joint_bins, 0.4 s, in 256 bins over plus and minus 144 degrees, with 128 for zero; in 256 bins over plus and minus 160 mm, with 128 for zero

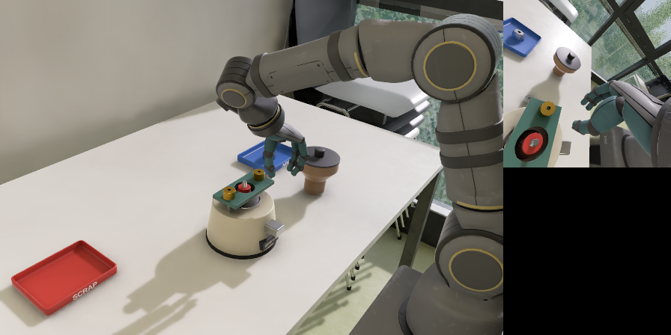R joints -8 14 -2 101 -30 86 129, 417 -53 897, 0 0 -100, -42 -91 0, 31, tips 13 17 104, 20 61 105, 5 61 106. Torso joints 421. Base. Camera 27 594 1334, 50 -71 -50, -79 -61 6

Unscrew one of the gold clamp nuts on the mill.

131 144 124 104 140 143 142 99 128 128 128 128 128 128 128 128 128 128 128 128 128
